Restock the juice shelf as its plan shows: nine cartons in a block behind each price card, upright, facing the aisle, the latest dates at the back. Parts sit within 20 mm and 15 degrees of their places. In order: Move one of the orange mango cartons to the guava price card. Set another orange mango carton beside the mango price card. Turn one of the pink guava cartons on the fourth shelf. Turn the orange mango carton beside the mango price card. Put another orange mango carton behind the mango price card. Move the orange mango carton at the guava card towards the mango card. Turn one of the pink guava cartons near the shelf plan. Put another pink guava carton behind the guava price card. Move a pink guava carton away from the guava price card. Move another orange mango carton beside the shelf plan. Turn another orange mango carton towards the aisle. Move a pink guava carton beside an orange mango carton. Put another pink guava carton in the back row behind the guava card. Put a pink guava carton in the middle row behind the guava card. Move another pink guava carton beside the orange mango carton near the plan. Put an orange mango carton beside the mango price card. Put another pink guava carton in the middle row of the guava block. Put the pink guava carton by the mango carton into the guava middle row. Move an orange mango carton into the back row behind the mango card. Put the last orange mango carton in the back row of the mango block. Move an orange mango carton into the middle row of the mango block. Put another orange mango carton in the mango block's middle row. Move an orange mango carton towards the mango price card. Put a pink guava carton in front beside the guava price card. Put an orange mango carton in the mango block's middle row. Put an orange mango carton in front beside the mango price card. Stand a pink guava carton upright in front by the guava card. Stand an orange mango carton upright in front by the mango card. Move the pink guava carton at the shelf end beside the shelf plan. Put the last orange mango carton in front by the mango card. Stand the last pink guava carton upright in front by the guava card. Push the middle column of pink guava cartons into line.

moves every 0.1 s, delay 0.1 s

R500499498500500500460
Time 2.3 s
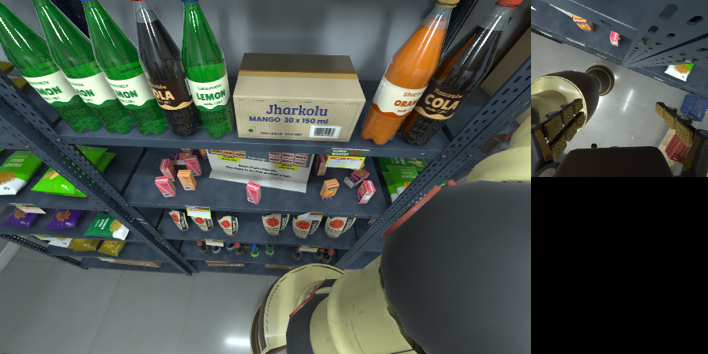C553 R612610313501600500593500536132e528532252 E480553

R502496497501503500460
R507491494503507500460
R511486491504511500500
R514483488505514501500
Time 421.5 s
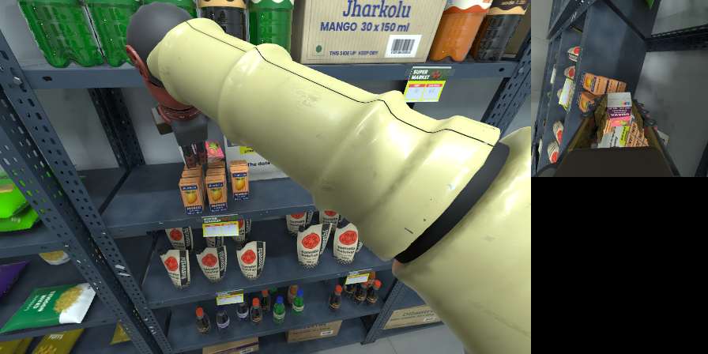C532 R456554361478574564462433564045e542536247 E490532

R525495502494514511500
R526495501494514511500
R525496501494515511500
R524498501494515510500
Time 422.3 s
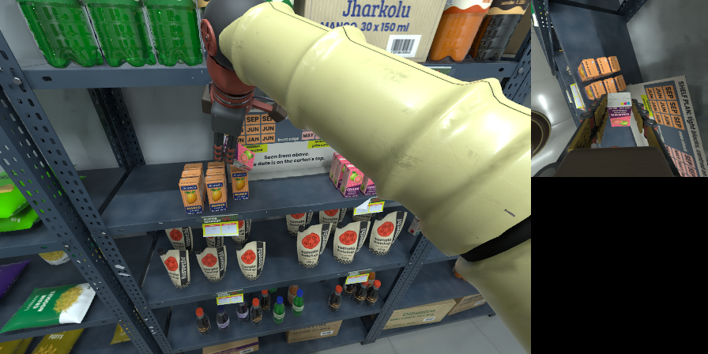C532 R475553363478578559516443581045e545536242 E490532

R519505502493514511500
R518506503493513511500
R517507504493513511500
R516507505493513511500
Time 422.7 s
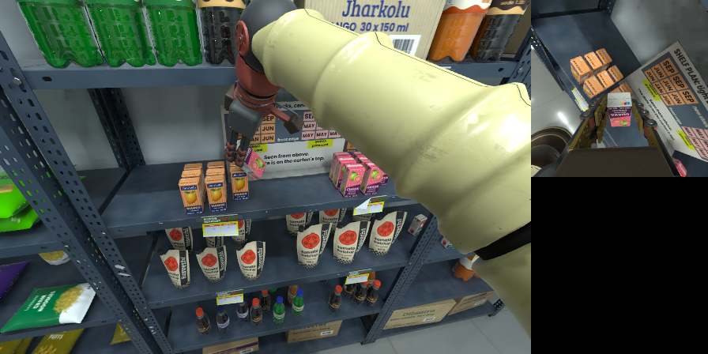C532 R483556365476580555542457580045e545537240 E490532

R515506506492513511500
R514507506492513511500
R513507507492513511500
R513507507492513511500
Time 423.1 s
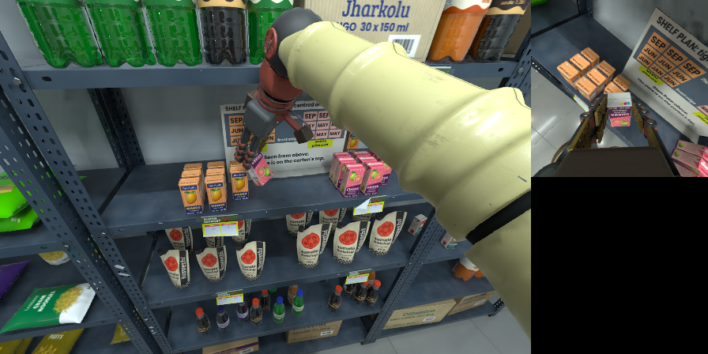C532 R489560368472582550563476574045e544537241 E490532

R512506506493512510500
R508503503496507506500
R503499500499503502500
hold
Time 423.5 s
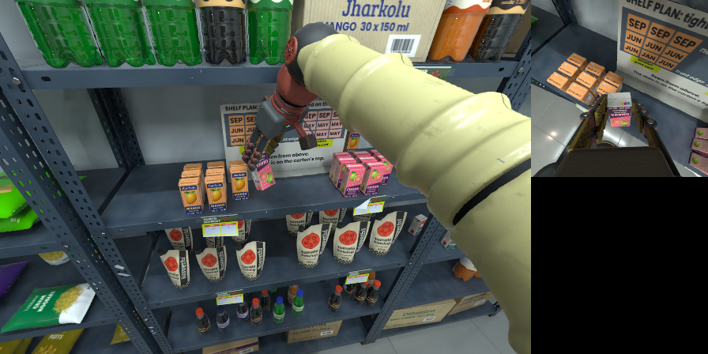C532 R493563371469583546576493564045e543537242 E490532

R501498498500500500500
R503499499499500501500
R506502502496505506500
R510505504493510510500
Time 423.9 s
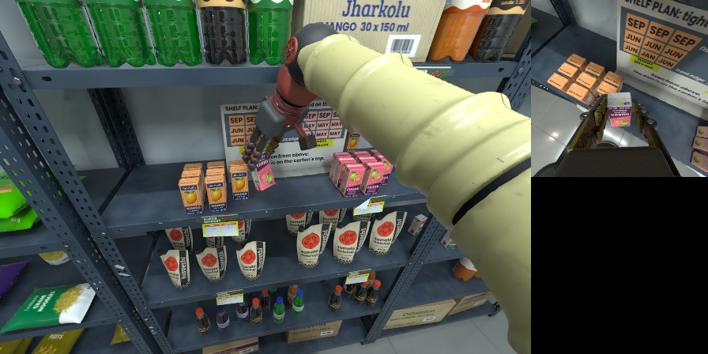C532 R493563371469583546577494563045e543537243 E490532

R511507504491512511500
R511507503491512511500
R510507503491512511500
R510506503491512511500
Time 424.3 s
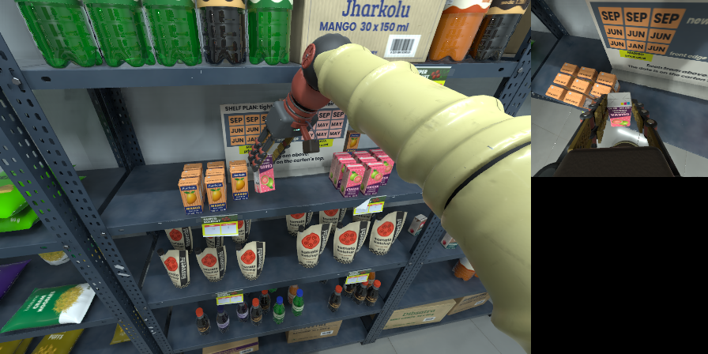C532 R497567373462583542586514549045e542537244 E490532

R510506503490512511500
R510507502490512511500
R510507502490512511500
R510505501490512511500
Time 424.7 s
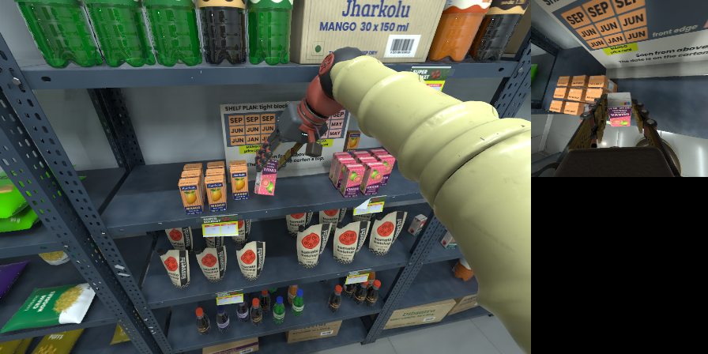C532 R501570374456582537589535529045e541537247 E490532

R510505501490512511500
R510506501490512511500
R509506501489512510500
R509505502489512510500
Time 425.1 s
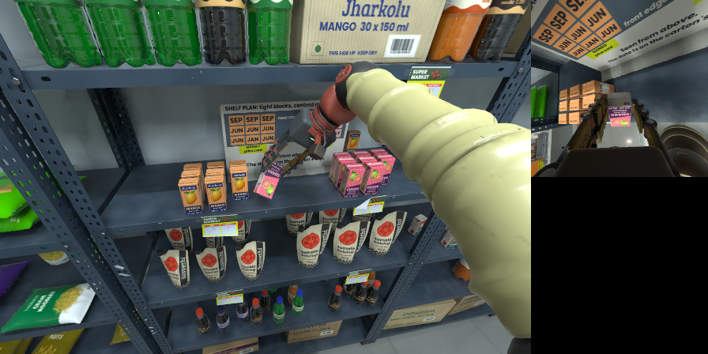C532 R504574375448579533585553506045e541537249 E490532

R509505502489511510500
R508505501489511510500
R508505501488511510500
R507506502488511510500
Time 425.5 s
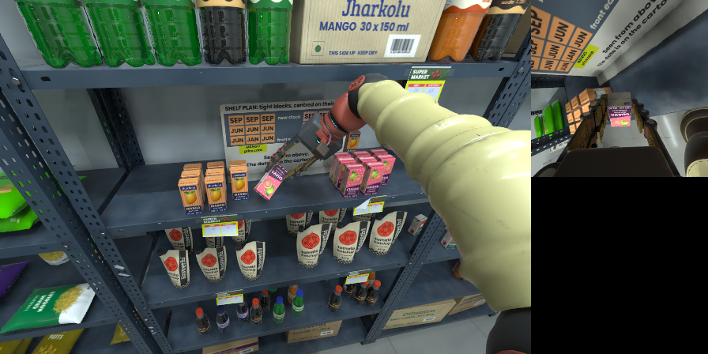C532 R508577376442576530575564482045e542537252 E490532

R506507503487511509500
R505507504486511508500
R504507505486510508500
R503507506486510507500
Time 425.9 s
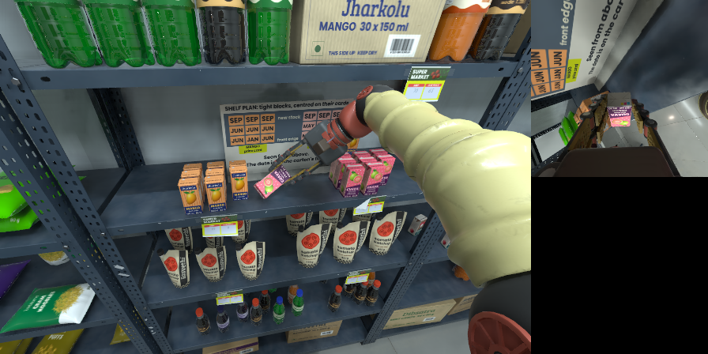C532 R510580378437573525560567457045e542538257 E490532

R503506507485510506500
R503505508484509505500
R503505510484509504500
R503505511484509502500
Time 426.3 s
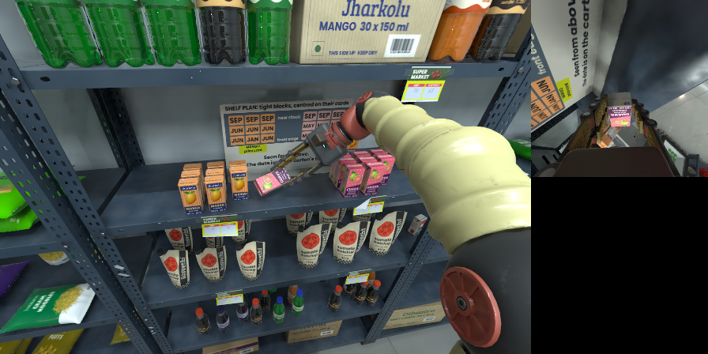C532 R511584382433572518546559434045e544539265 E490532

R505504511484509501500
R507504511483509500500
R510504512483508498500
R512505512484508497500
